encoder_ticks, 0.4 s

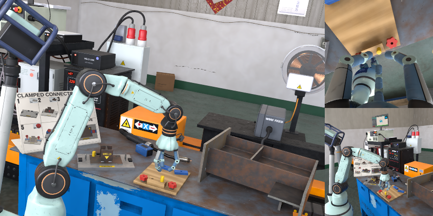R joints 48 6 99 9 67 91, 301 -311 1002, 0 1 -100, -78 -62 -1, 34, tips 0 -25 147, 21 12 147, -22 12 146. Torso joints 155. Base. Camera -982 -718 1624, 91 32 -26, 36 -92 13
2593,2117,3178,2155,2815,3080,34,0,-25,147,21,12,147,-22,12,146,155,0,0,2048

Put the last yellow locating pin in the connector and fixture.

2590,2121,3190,2153,2796,3081,34,0,-25,147,21,12,147,-21,12,146,155,0,0,2048
